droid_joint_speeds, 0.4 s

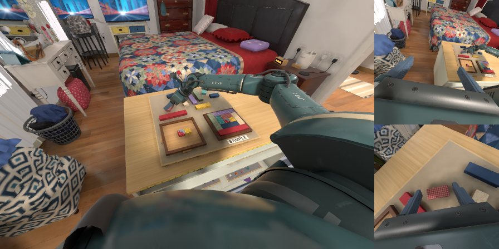R joints 78 49 -91 77 -81 39 -21, 635 -236 846, 50 44 -75, 66 -75 0, 76. L joints 32 77 63 142 -59 105 42, 223 295 1209, 85 -29 -45, -33 -94 -1, 110. Torso joints 329. Base. Head -30 46. Camera 99 -40 1258, 60 -35 -72, -50 -87 0

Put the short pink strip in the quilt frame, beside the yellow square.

[-0.07, -0.04, 0.00, -0.06, 0.01, -0.05, -0.05, 0.31, 0.00, 0.00, 0.00, 0.00, 0.00, 0.00, 0.00, 0.00, 0.001, 0.000, 0.000, 0.000, 0.00, 0.00]
